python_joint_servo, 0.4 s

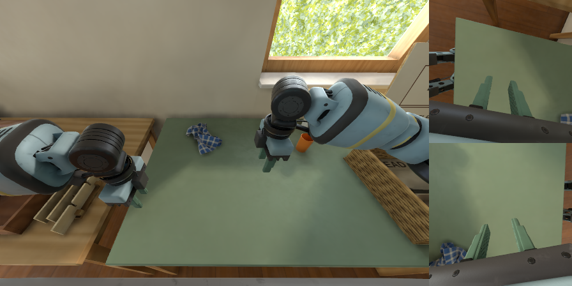R joints 110 37 -77 111 90 -101 -18, 459 -152 182, 0 0 -100, -100 -1 0, 40. L joints 109 55 -87 132 87 -91 -14, 372 214 127, 0 0 -100, 100 -2 0, 30. Torso joints 419. Base. Head 0 45. Camera 189 0 529, 71 0 -70, 0 -100 0
right.servo_j([1.924, 0.653, -1.344, 1.930, 1.568, -1.762, -0.314])
right.gripper.move(0.040)
left.servo_j([1.910, 0.955, -1.514, 2.305, 1.511, -1.594, -0.239])
left.gripper.move(0.030)
torso.move(0.419)
base.move(0.000, 0.000, 0.000)
head.move(0.001, 0.779)

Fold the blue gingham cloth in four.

left.servo_j([1.904, 0.788, -1.509, 2.078, 1.499, -1.600, -0.412])
head.move(0.004, 0.778)
